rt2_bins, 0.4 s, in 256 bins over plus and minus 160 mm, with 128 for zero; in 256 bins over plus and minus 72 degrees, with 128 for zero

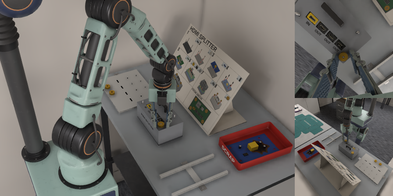R 387 161 959, 1 1 -100, 87 -49 0, 34. Base. Camera -137 -770 1970, 34 69 -64, 89 -45 0

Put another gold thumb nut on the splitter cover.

0 125 142 156 128 128 139 192 128 128 128
